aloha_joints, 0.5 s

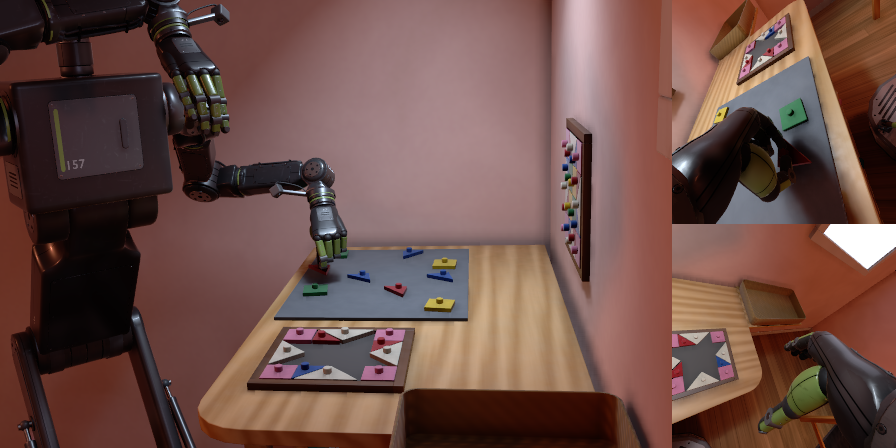R joints 117 6 -82 97 -99 98 -91, 419 76 1198, 0 0 -100, 100 0 0, 96, tips 15 -12 123, 21 106 124, 4 106 125, -13 107 122, -28 104 102. L joints -51 17 60 118 83 -78 -64, 128 461 818, 0 0 -100, -91 42 0, 2, tips 18 -33 107, 18 -57 109, 6 -43 69, -10 -40 61, -21 -39 56. Torso joints 440. Base. Camera 1556 -438 1311, -81 54 -23, 56 83 -6
[-0.889, 0.299, 1.052, 2.058, 1.447, -1.354, -1.115, 0.02, 0.018, -0.033, 0.107, 0.018, -0.057, 0.109, 0.006, -0.043, 0.069, -0.010, -0.040, 0.061, -0.021, -0.039, 0.056, 2.050, 0.101, -1.423, 1.685, -1.722, 1.718, -1.581, 1.00, 0.015, -0.012, 0.123, 0.021, 0.106, 0.124, 0.004, 0.106, 0.125, -0.013, 0.107, 0.122, -0.028, 0.104, 0.102, 0.440, 0.000, 0.000, 0.000]

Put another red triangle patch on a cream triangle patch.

[-0.760, 0.517, 0.822, 2.153, 1.411, -1.410, -1.031, 0.00, 0.018, -0.035, 0.105, 0.019, -0.054, 0.107, 0.007, -0.044, 0.068, -0.010, -0.041, 0.059, -0.021, -0.040, 0.054, 2.050, 0.101, -1.423, 1.686, -1.722, 1.718, -1.581, 1.00, 0.015, -0.012, 0.123, 0.021, 0.106, 0.124, 0.004, 0.106, 0.125, -0.013, 0.107, 0.122, -0.028, 0.104, 0.102, 0.440, 0.000, 0.000, 0.000]
